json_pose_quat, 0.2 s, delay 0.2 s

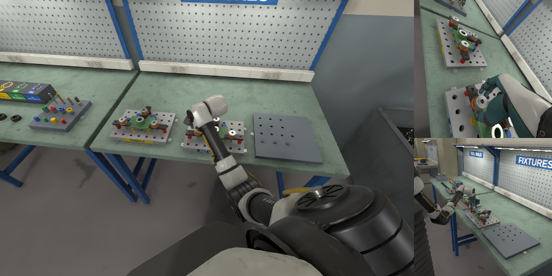R 550 -273 951, 0 0 -100, 100 9 0, 38, tips 15 20 124, 24 73 125, 6 73 125, -10 41 63, -22 40 57. Base. Head -30 50. Camera 59 -42 1535, 56 -32 -77, -50 -87 0
{"arm": {"position": [0.550, -0.273, 0.951], "rotation": [0.001, 0.673, 0.739, -0.001], "gripper": 0.038, "thumb": [0.015, 0.020, 0.124], "index": [0.024, 0.073, 0.125], "middle": [0.006, 0.073, 0.125], "ring": [-0.010, 0.041, 0.063], "little": [-0.022, 0.040, 0.057]}, "base": [0.000, 0.000, 0.000], "head": [-0.522, 0.871]}

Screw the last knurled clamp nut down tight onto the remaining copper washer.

{"arm": {"position": [0.550, -0.274, 0.950], "rotation": [0.000, 0.278, 0.961, 0.002], "gripper": 0.032, "thumb": [0.015, 0.024, 0.124], "index": [0.024, 0.068, 0.125], "middle": [0.006, 0.068, 0.125], "ring": [-0.010, 0.040, 0.067], "little": [-0.021, 0.039, 0.059]}}
